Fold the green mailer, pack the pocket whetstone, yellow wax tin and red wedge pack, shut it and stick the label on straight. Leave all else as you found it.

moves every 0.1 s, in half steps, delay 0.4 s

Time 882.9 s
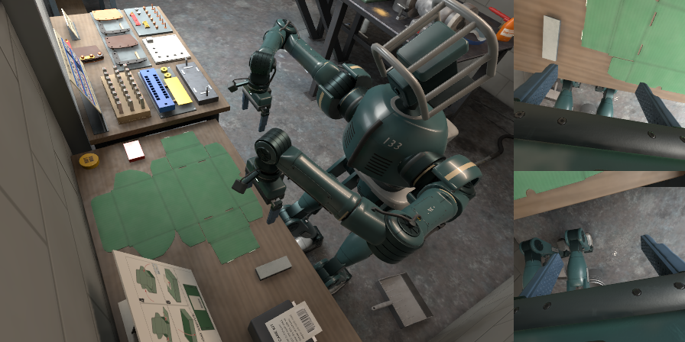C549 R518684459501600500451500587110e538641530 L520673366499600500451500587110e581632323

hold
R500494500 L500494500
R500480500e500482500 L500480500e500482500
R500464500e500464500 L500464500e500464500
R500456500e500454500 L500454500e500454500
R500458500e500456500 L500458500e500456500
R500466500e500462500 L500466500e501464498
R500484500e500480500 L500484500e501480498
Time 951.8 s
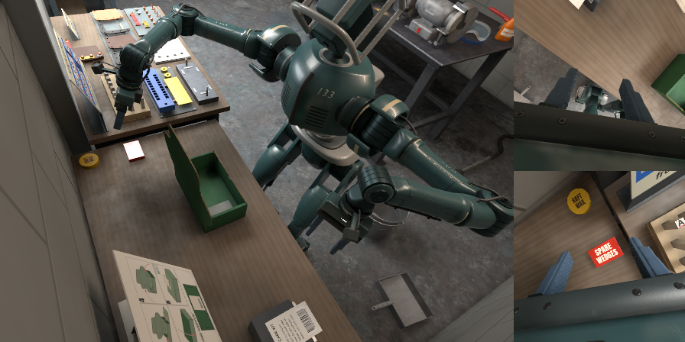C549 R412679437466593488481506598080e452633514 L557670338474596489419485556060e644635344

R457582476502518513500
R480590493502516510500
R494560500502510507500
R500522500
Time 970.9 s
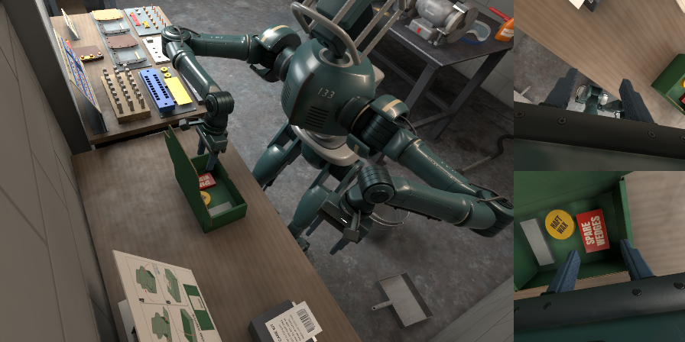C549 R482690415484598491450500587058e451635482 L557670338474596489419485556060e644635344

R455474585496502499500e523506620
R446472578493504499500e532512622
R440472572490506499500e542514616
R434474567489506498500e550514607
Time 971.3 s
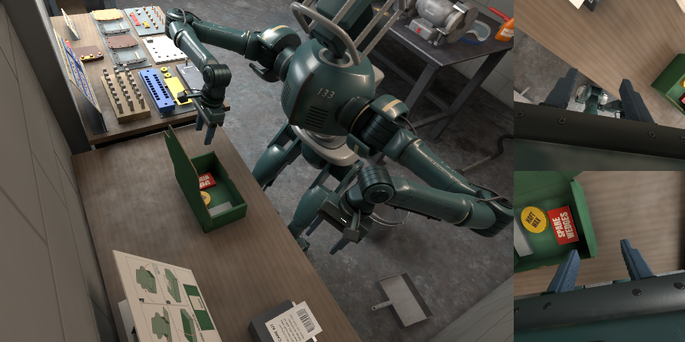C549 R477682433484598491450500587058e450631502 L557670338474596489419484556060e644636344

R429474563489506498503
R428472562487506500500
R432474560489506501500
R459484538494504500500
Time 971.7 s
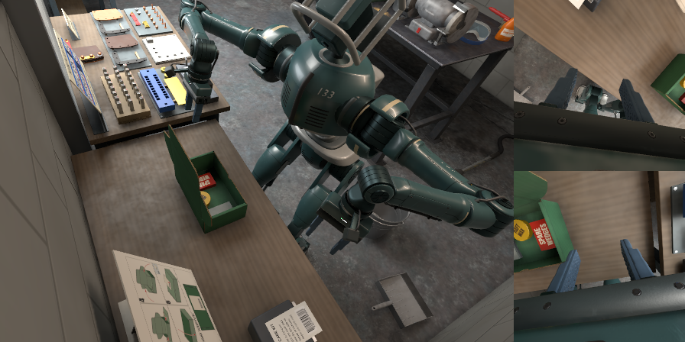C549 R467677448485598485452506588058e457633529 L557670338474596489419484556060e644636344

hold
R498500499
hold
hold
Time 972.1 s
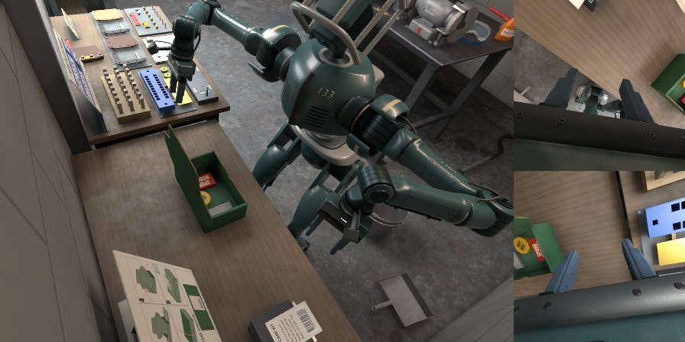C549 R451671462485596476457516589061e469636547 L557670338474596489419484556060e644635344

hold
B499501499
B495505489
B488512472
B482520455
B478525446
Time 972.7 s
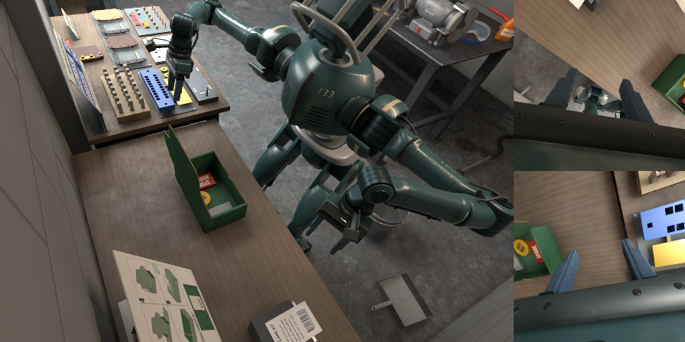C549 R451670463485596476457515589061e470637548 L557670338474596489419485556060e644635344

B479524448
B484518460
B491509479
hold
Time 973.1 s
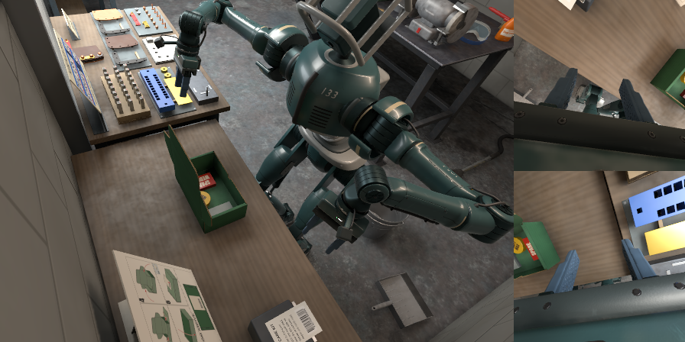C549 R457671471483596477463515592061e483637555 L554670339473596491423485562060e642635338

hold
hold
hold
hold
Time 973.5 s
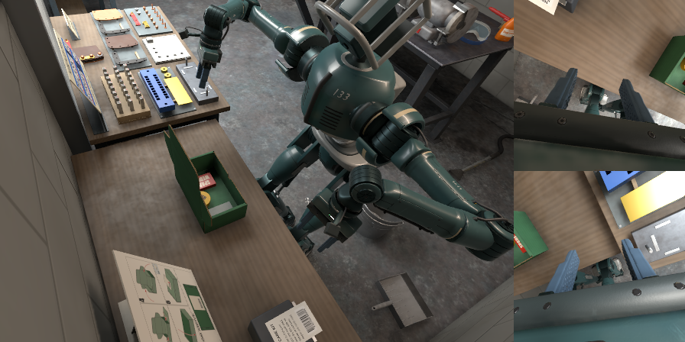C549 R470670483480596480475515596061e506637563 L550670340472596494431484571060e637635329

R495502488492510493500 L487502502511488502500
R491504476486520485497 L473504503520478505500
R487506470483526481500 L467506502524474507500
R487504470484526484500 L468506503525472505497
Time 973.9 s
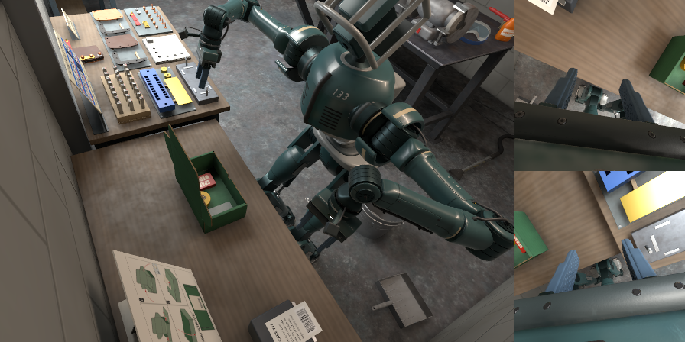C549 R470670483481596480474515595061e505637563 L550670341472596494431485571060e637635330

R489504471484524484500 L468504503525472505500
R488504472482524483500 L467504504524474507500
R488504472482526483500 L467504504526474508500
R487504470482526483500 L468502503526472508500
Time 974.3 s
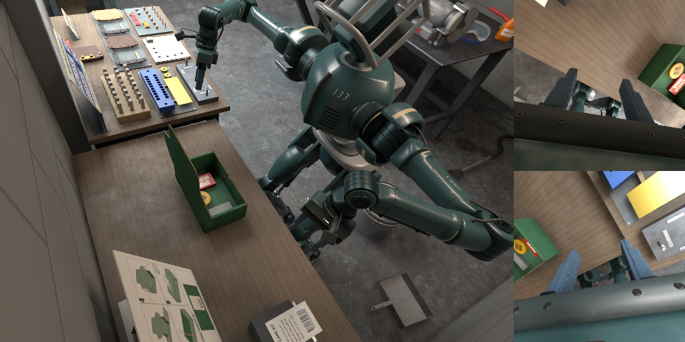C549 R468671479486596474488525596058e503636561 L546671341470595502423475559060e635635329

R487502470482526483500 L467504502527472506500
R486502471484524484500 L467504502525474505500
R486504471484524484500 L467502502524474507500
R487504470482526483500 L467502502524474507500
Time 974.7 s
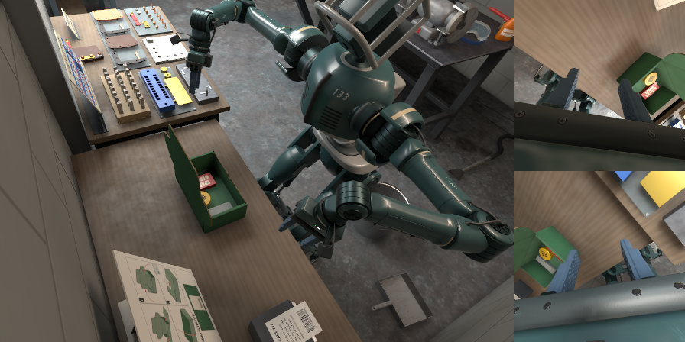C549 R466672474492594466507535593058e500637560 L540672342466593511416464540057e632634328

R487502470482526483500 L467502502524474507500
R486502471482524483497 L468502503525472505497
R486502471482524483500 L469502501525472505500
R486502471484526484500 L468502500524474507500
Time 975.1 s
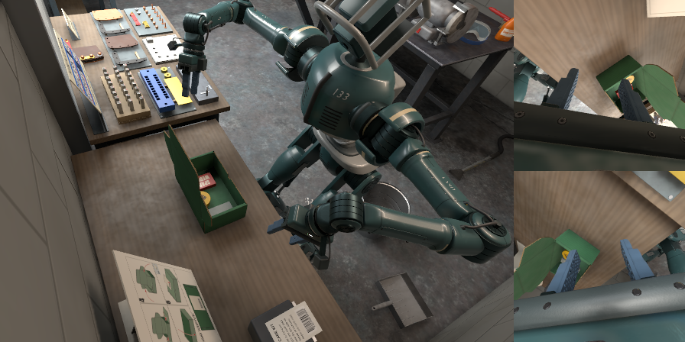C549 R463673466497589454532544584058e498637558 L532673342457588522412454511057e630634327

R486502471484526484500 L468502500524474507500
R485502473482524483500 L469502501527472506500
R486502476482524483500 L472502500525472505500
R486502476484524484500 L473502498524474507500
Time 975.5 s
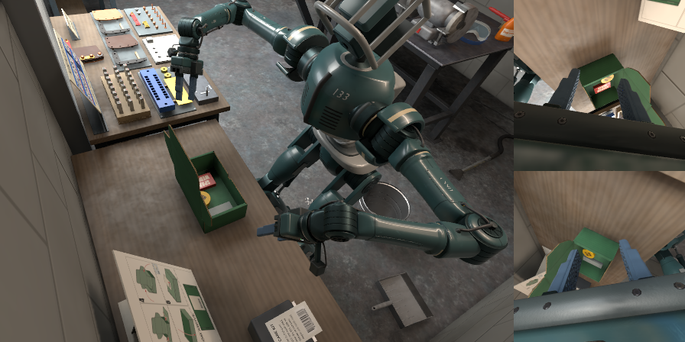C549 R460673460498582443553549570055e497638556 L525673343449581528414451484054e628635326

R487502474484526484500 L471502497524474507500
R486502476482526483500 L472502496524472507500
R487500479482526483500 L471502497525472505500e496496500
R487500479482526483497 L469502498525474505497
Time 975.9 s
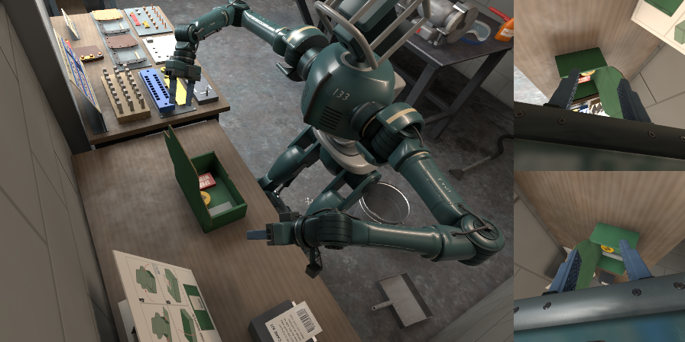C549 R457673455498576435568548555055e496639555 L519673343441574532421453462054e627635326

R487502479482524483500 L464502495524474507500
R485502478482524483500 L460506493524474507500
R479504472484524484500e488498489 L458506492524472507500
R476506465484524484500e482496483 L461506491525472505500
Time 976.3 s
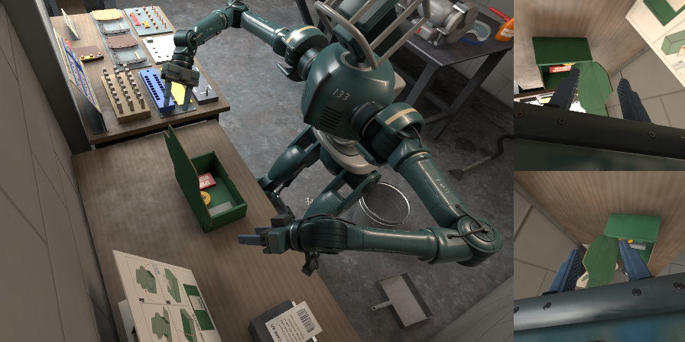C549 R454674449493567426585543531055e495640555 L512674342430565531434460436054e626636326

R473506466482526483500 L466506492525472505500
R476506470482526483500 L468508491524474507500
R476508473484524484500 L469504489524474507500
R477508475484524484500 L469506489525472505500
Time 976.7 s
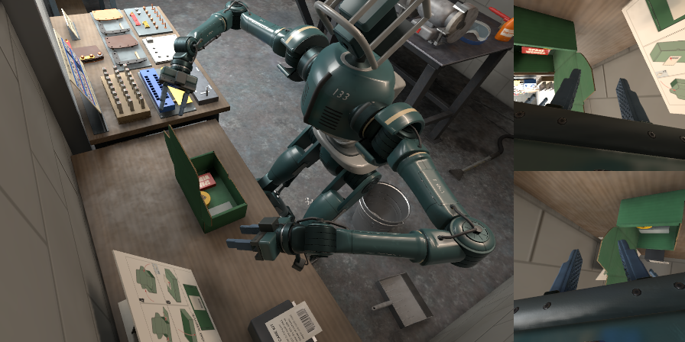C549 R451674445488560421593535513052e494640554 L505675341423557528448469420051e622636325

R477506480484524484500 L469506489524474507500e473478498
R480506482486522485500 L474506490522476506500e470472499
R480506482486524485500 L482502492516482505500e477478500
R479506481484524484500
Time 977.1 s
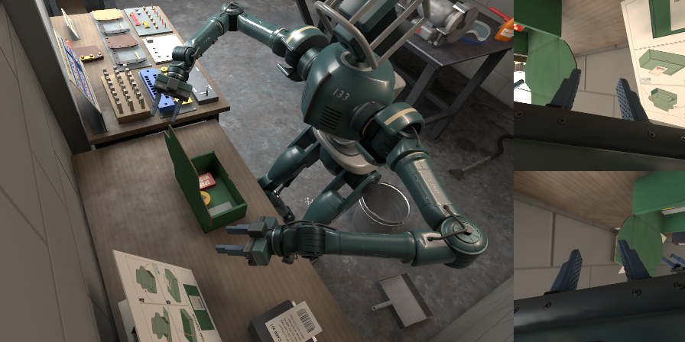C549 R445676437479551417597521489052e491641550 L497676339415548521469485406051e618636324

R483504486486518488500
hold
R498500499499504497500
hold
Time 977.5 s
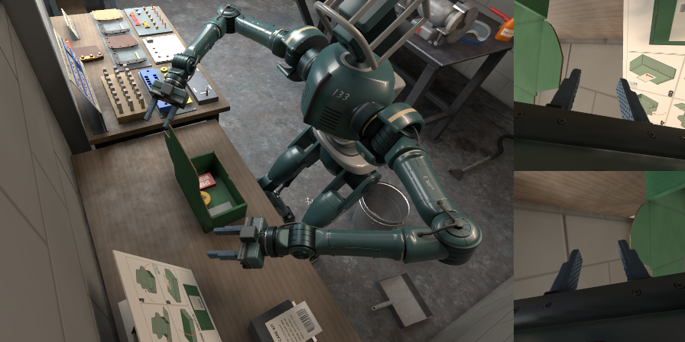C549 R441677433470545416595508471052e489641547 L491677337410542513485499401051e612631324

R502500501500500500500
hold
R500500500
R503500490 L495502509
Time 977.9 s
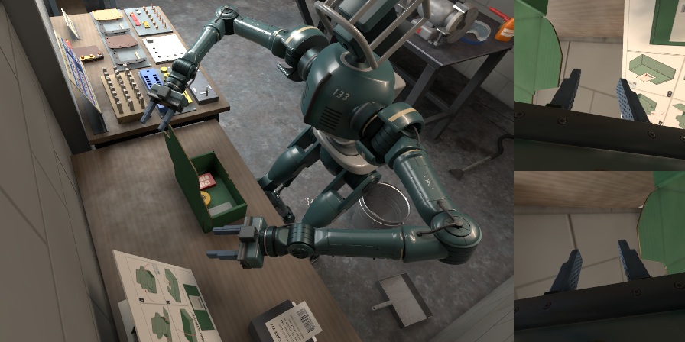C549 R438678431466542416593500462052e487642545 L491677337410542513486500401051e612631324

R511500476 L487502523
R520500470 L484502532
R526500478 L494500531
R531500490 L508498530
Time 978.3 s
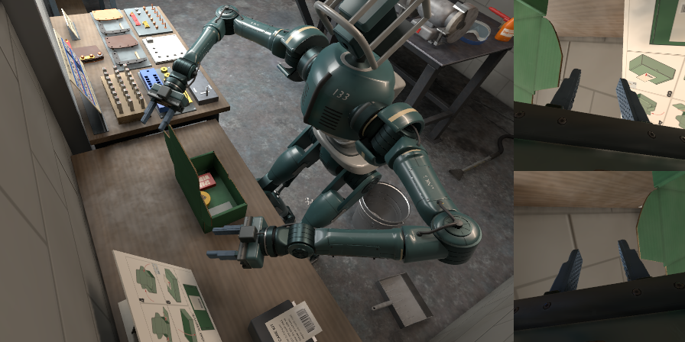C549 R439678431466542416593500462052e488642545 L491677337410542513486500401051e612631324

R535500499 L517498531500500500500
R539500500e507502511 L520498534
R542502494e505500507 L518500538
R542504492e504510505 L515502538
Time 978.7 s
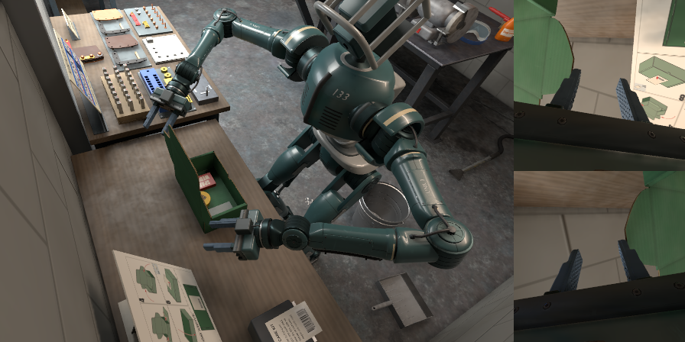C549 R442678426466542416593500462051e486644543 L489677343410542513486500401050e610636324

R537504491e503514502 L511502536
R535502490500496500503e500504500 L510502535500504500504
R526502487500486500500 L501502531500514500500
R516502484500474500505e495490497 L493504524501526498504e478456499
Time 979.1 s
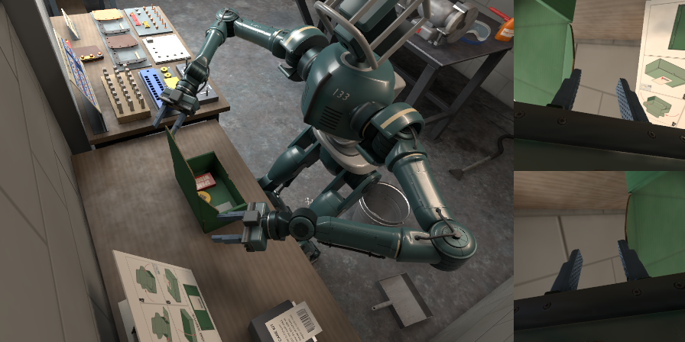C549 R449678427465542416593500462051e488645546 L493677348410542512486500401050e615639324

R506500485500474500500e487458486 L483502525502528501500e458422501
R503502490500480500500e487458486 L484500521502520501500e469446501
R499498495502486501500e493474489 L494498503500514500500e448394518
R500502493502488501500 L499496495499512502500e456400521
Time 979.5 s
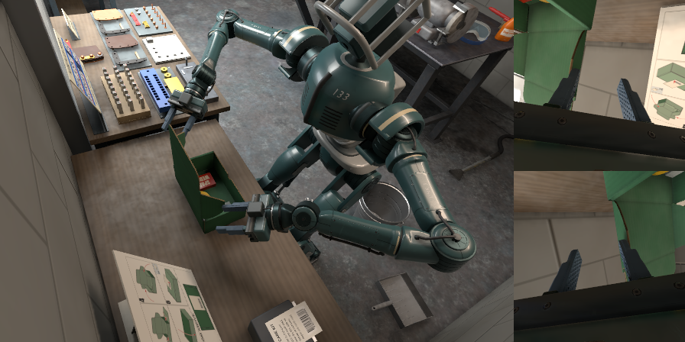C549 R456678426468542415593500464054e488645546 L495678354410542514484500401054e615640324

R500500493500488500500 L500494493497516501500e470436515
R502502492501484498503 L499502502499518497503e485482505
R504500484500474500500 L492504509501524498500e469490505
R506502481500466500500 L487504515501532498500e454488508
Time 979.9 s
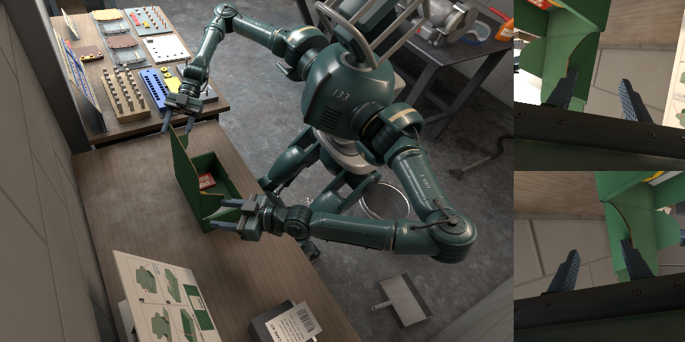C549 R457678423483542411598500481057e486639543 L493678358414541529468501405058e607627325

R507500479500462500500 L484502516499536497500e448490510
R508500477500462500500 L484502516498536499500e442492513
R509502475500462500500 L483502518500536500500
R509502475500464500503 L484502521500536500500
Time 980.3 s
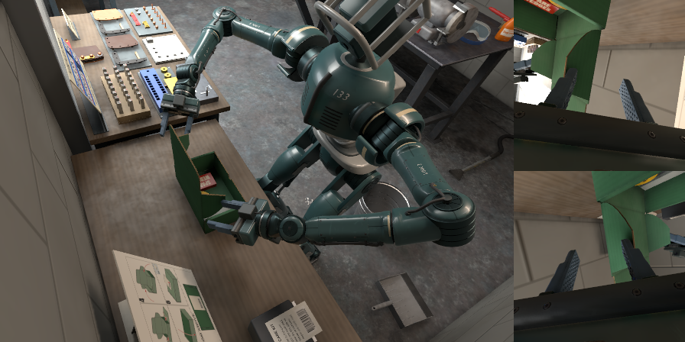C549 R457678421494543410600500494060e485643541 L492677358419541541455499411060e601617327

R509502473500464500503 L483500522500536500500
R511502472502466501492 L482500524500536500494
R517502471502472501500 L482500527500530500500
R520500470500478500479 L485500530500522500481
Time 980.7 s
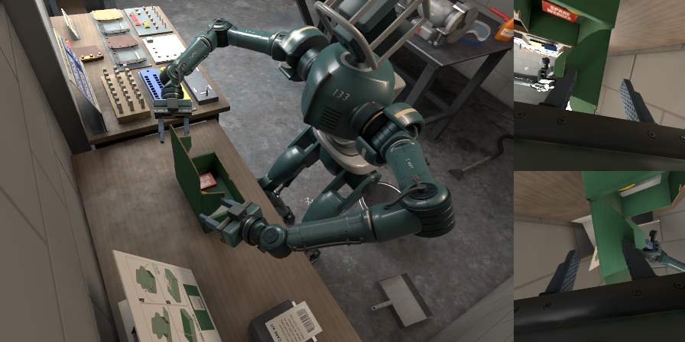C549 R459678417520542412598500522060e481650533 L489677362433542561432500426061e589615330

R519498474 L487500531
R517500478500498500481e494490483 L489500528500502500481
R516502477502500501500e496494484 L487500527
R511500472502496501490e496500475 L482500524499504502490
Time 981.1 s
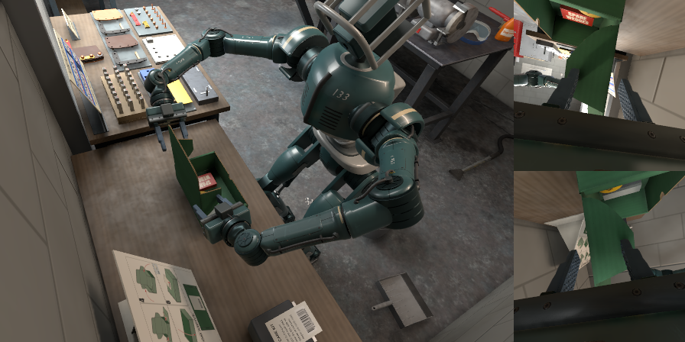C549 R461678412539542418590500544058e477653520 L486677366449542575417500444056e576617334

R506502469500486500487e495504456 L477500519499514502490
R502502473500480500476 L478500515502520501490
R500500484500482500500 L484502507502516501482
R502500492500488500500 L493500500500510500500
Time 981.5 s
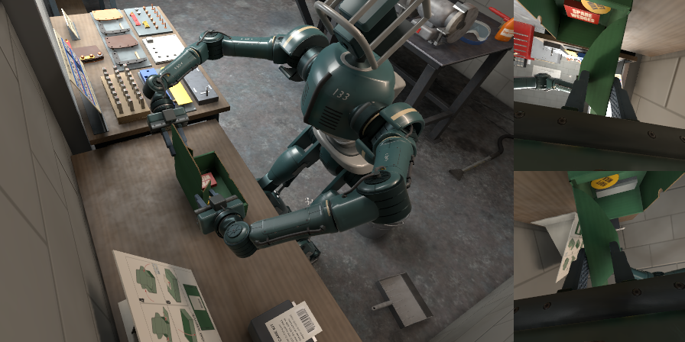C549 R465678407546542422586500550030e476652515 L483677372455543579413500450029e572617336

L497500501
R504500498
L500500504500502500500
hold
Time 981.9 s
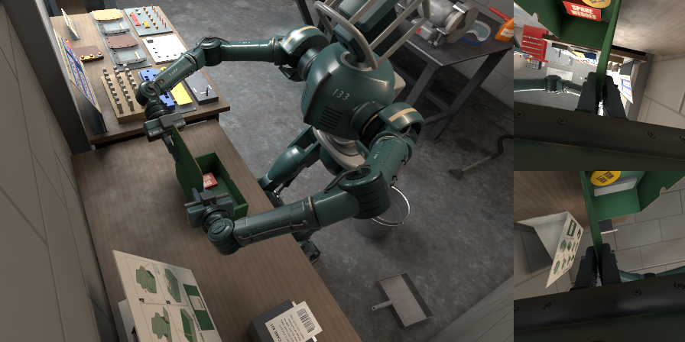C549 R465678401554542427580500560008e475653505 L479677376464542583408500461009e564620340

hold
R511500504493498512500 L508500509493502512500
R518502508486498524500 L517502514486502524500
R525502509483498529500 L521502516483502529500
R523504508482498531500 L521504516483502529500
